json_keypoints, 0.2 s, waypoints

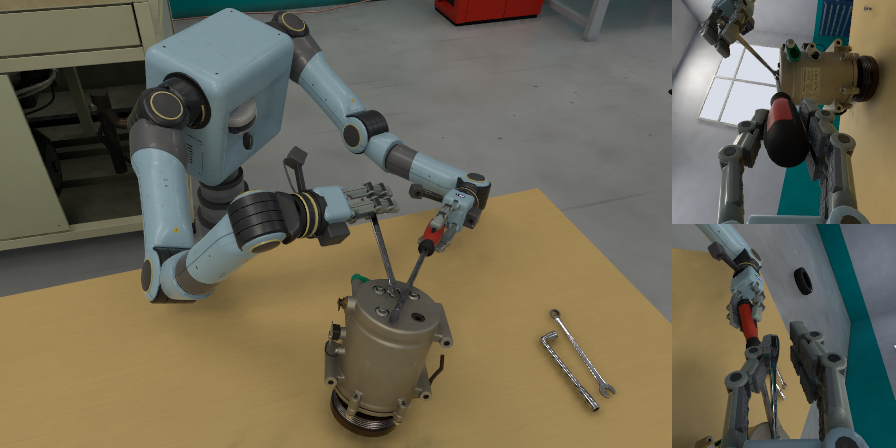R 605 -305 284, 44 85 -30, 54 2 84, 13. L 662 -199 159, -5 -97 22, -5 -22 -97, 30. Camera 851 -938 824, -35 67 -65, 88 47 1
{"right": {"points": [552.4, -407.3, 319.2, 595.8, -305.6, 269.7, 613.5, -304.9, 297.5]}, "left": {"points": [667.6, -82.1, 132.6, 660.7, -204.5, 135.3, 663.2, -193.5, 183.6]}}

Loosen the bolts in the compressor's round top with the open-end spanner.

{"right": {"points": [553.0, -407.0, 320.8, 594.9, -305.7, 269.2, 612.9, -304.5, 296.7]}, "left": {"points": [667.8, -82.2, 133.9, 661.4, -201.5, 149.2, 662.5, -197.1, 169.7]}}
